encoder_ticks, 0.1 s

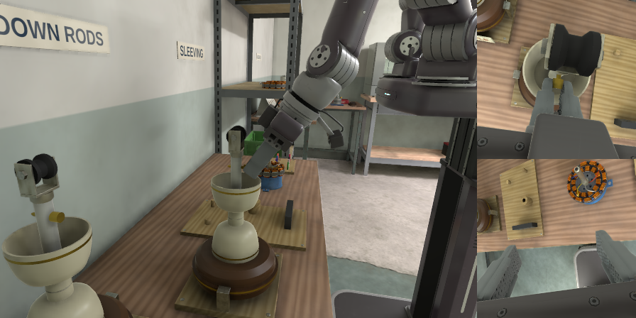R joints -3 -7 35 141 -50 -26 -123, 326 -97 341, 42 36 -84, 5 -93 -37, 94. L joints 47 53 0 103 -90 -25 48, 467 495 250, 56 -1 -83, -1 -100 1, 12. Torso joints 855. Base. Camera 380 1027 431, 20 -93 -29, -98 -22 1
2009,1973,2450,3649,1476,1755,653,94,2588,2650,2052,3217,1023,1767,2590,12,855,0,0,2048

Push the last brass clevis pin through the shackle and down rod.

2009,1973,2450,3649,1476,1756,653,94,2582,2656,2046,3208,1012,1769,2609,0,855,0,0,2048
